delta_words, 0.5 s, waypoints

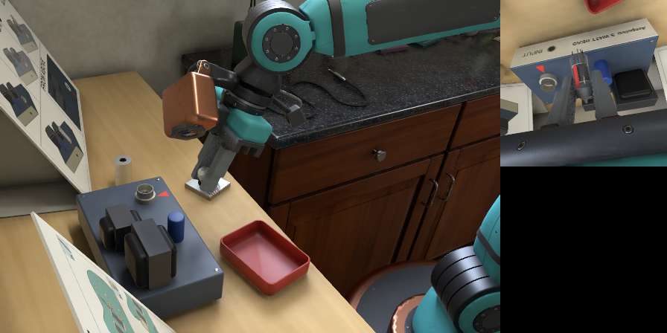R -20 460 631, -36 91 -19, 49 0 -87, 20. Camera 1396, 6 57 82, 100 -10 0

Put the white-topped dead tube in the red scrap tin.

R right 77 down 51 near 29 tipaway 17 ccw 21 tipright 21 close 6
